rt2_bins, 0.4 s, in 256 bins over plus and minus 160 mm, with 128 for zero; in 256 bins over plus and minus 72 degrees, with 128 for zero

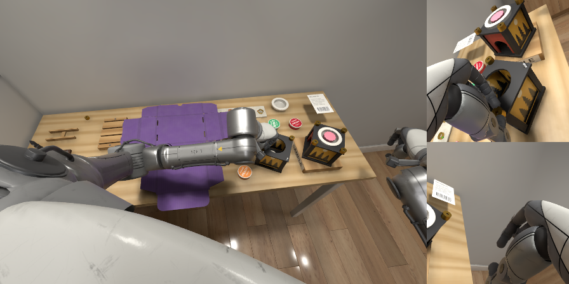R 625 -336 993, 31 -5 -95, 95 0 31, 14, tips 16 29 122, 18 72 124, 7 47 80, -11 43 71. L 527 20 906, 0 1 -100, -83 56 0, 3, tips 17 -37 121, 19 -65 123, 7 -47 76, -11 -43 68. Base. Head 24 56. Camera 119 27 1511, 51 23 -83, 40 -92 0

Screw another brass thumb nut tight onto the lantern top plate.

0 128 128 128 128 128 128 221 128 128 128 128 128 128 128 128 128 128 128 128 129 128 128 128 129 45 255 128 128 128 128 128 128 128 128 126 128 127 125 128 128 128 128 128
